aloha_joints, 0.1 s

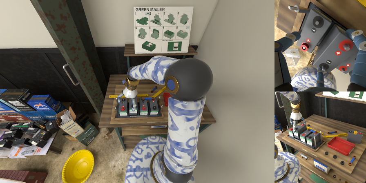R joints -9 16 15 112 9 49 106, 434 197 982, -1 20 -98, 2 -98 -20, 116, tips 0 -58 147, 61 34 146, -60 35 146. Torso joints 526. Base. Camera 20 149 1549, 67 -3 -74, -4 -100 0
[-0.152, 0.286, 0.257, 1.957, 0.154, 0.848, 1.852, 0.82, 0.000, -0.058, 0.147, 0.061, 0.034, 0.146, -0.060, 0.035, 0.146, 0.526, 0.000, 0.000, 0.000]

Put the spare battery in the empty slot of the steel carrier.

[-0.179, 0.297, 0.249, 1.950, 0.112, 0.852, 1.897, 0.71, 0.000, -0.058, 0.147, 0.007, 0.021, 0.139, -0.006, 0.022, 0.138, 0.526, 0.000, 0.000, 0.000]
